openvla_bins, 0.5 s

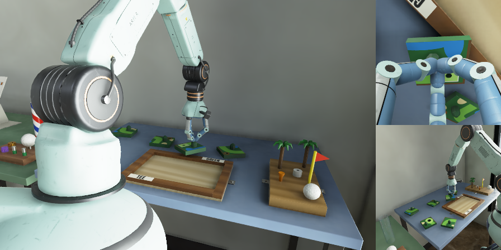R 22 52 965, -3 96 29, -100 -4 3, 0, tips 0 -8 142, 5 2 142, -5 2 142. Base. Camera 410, 4 -96 -29

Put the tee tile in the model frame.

85 133 79 131 61 107 6 128 110 142 151 142 151 105 141 151 128 128 128
